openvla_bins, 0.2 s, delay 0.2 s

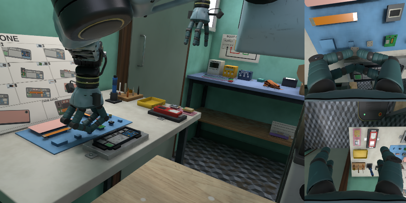R 184 -245 949, -10 96 26, -53 17 -83, 112, tips 19 -66 131, 19 66 131, -19 66 131, -19 -66 131. L -186 87 641, -11 96 27, 62 -15 77, 6, tips 19 10 110, 19 -12 110, -19 -7 108, -19 5 108. Base. Camera 1119, 11 -96 -26

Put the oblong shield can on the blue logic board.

128 128 128 128 128 128 255 128 128 128 128 128 128 128 128 128 128 128 128 148 128 135 121 192 146 0 128 128 128 128 128 128 128 128 128 128 128 128 128 128 128
